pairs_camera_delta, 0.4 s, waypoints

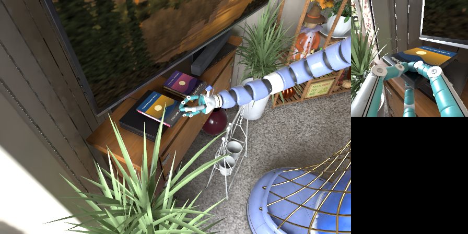R 29 -37 1019, -95 22 -21, -26 -27 93, 7, tips 0 -9 145, 6 0 145, -17 10 146. Camera 811, -7 -68 -73

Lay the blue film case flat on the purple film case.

position x=+103 y=-107 z=+96 rotation rx=-1.0 ry=+0.7 rz=-0.2 grip=+2 thumb thumb_x=+0 thumb_y=+16 thumb_z=-10 index index_x=-24 index_y=-11 index_z=-19 middle middle_x=+26 middle_y=-14 middle_z=-16
